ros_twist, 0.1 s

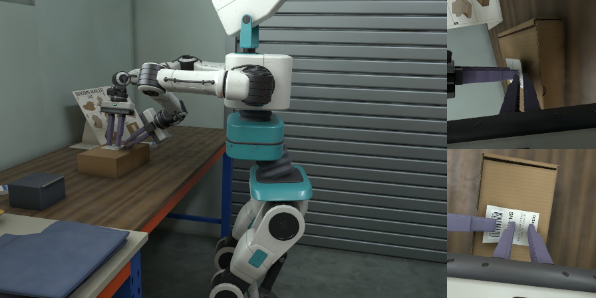R 596 -157 93, 7 27 -96, 97 -25 0, 28. L 530 -137 99, 79 -21 -57, -55 15 -82, 8. Base. Camera 90 1382 483, 4 -97 -25, -100 -5 3

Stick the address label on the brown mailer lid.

right_twist: {linear: {x: 0.000, y: 0.000, z: 0.000}, angular: {x: 0.00, y: 0.00, z: 0.00}}
right_gripper: {position: 0.028}
left_twist: {linear: {x: 0.000, y: 0.000, z: 0.000}, angular: {x: 0.00, y: 0.00, z: 0.00}}
left_gripper: {position: 0.015}
cmd_vel: {linear: {x: 0.000, y: 0.000}, angular: {z: 0.00}}
